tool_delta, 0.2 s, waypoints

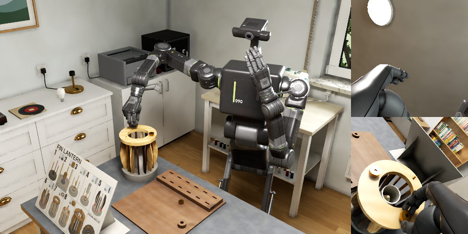R -200 804 1562, 0 100 1, -37 1 -93, 16, tips 13 30 125, 24 61 126, 6 61 125, -10 42 57, -22 41 51. L 328 431 1435, -34 -53 78, 21 76 61, 96, tips 15 12 123, 21 -106 124, 4 -106 125, -13 -107 122, -28 -104 102. Base. Camera 1885, 0 44 90, 100 0 0

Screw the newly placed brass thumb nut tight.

R502501500500500537485t504516495i498491497m499495498r500500500l500500500 L500500499500500500500 B500500500
